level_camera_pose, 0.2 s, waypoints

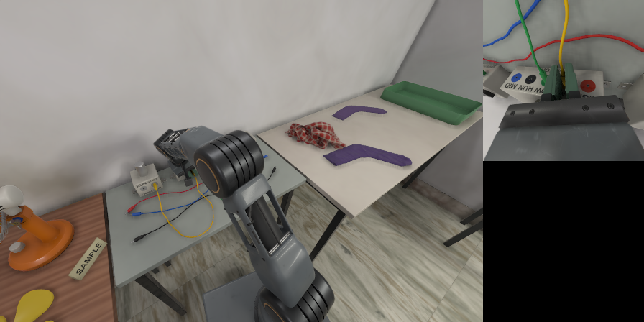R -198 542 517, 17 96 24, -82 27 -51, 10. Base. Camera 589, 0 68 73, 100 0 0
R451636379517596524418527449010 B500500500

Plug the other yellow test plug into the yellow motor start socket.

R450636379517596524418528449020
